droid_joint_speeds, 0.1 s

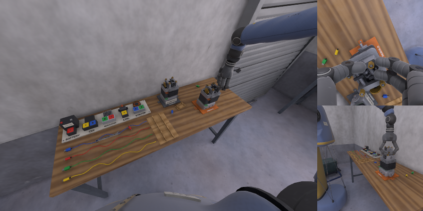R joints 121 47 -143 90 -61 21 -39, 811 -513 213, -1 0 -100, -98 21 1, 17, tips 0 -20 158, 15 19 160, -15 19 160. Torso joints 748. Base. Head -4 47. Camera 136 -13 782, 67 -4 -74, -6 -100 0

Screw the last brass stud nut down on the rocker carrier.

[0.10, -0.10, -0.22, 0.03, 0.19, 0.09, -1.73, 0.89, 0.000, 0.000, 0.000, 0.000, 0.000, 0.000, 0.000, 0.000, 0.000, -0.002, 0.000, 0.000, 0.00, 0.00, 0.00]
